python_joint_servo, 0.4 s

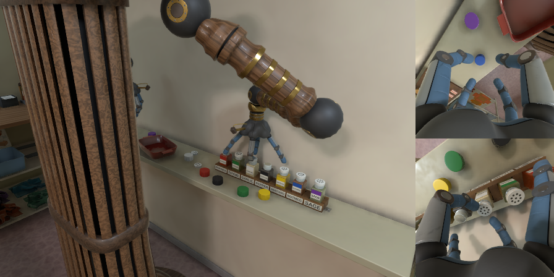R joints 67 56 -112 118 50 -89 38, 508 -227 976, 0 0 -100, 94 34 0, 39, tips 0 -29 163, 128 0 171, 0 29 163, -131 0 170. L joints -75 -55 81 115 54 -97 100, 441 560 1035, 1 0 -100, 0 -100 0, 75, tips 0 47 179, 47 0 179, 0 -47 179, -47 0 179. Torso joints 575. Base. Camera -485 -783 1531, 71 59 -39, 64 -77 1
right.servo_j([1.170, 0.984, -1.953, 2.057, 0.880, -1.548, 0.663])
right.gripper.move(0.039)
right.move_thumb(0.000, -0.029, 0.163)
right.move_index(0.128, 0.000, 0.171)
right.move_middle(0.000, 0.029, 0.163)
right.move_ring(-0.131, 0.000, 0.170)
left.servo_j([-1.305, -0.955, 1.415, 2.010, 0.951, -1.694, 1.751])
left.gripper.move(0.075)
left.move_thumb(0.000, 0.047, 0.179)
left.move_index(0.047, 0.000, 0.179)
left.move_middle(0.000, -0.047, 0.179)
left.move_ring(-0.047, 0.000, 0.179)
torso.move(0.575)
base.move(0.000, 0.000, 0.000)

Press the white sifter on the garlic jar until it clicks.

right.servo_j([1.169, 0.982, -1.955, 2.055, 0.878, -1.547, 0.663])
right.gripper.move(0.028)
right.move_thumb(0.000, -0.024, 0.163)
right.move_index(0.146, 0.000, 0.157)
right.move_middle(0.000, 0.024, 0.163)
right.move_ring(-0.146, 0.000, 0.158)
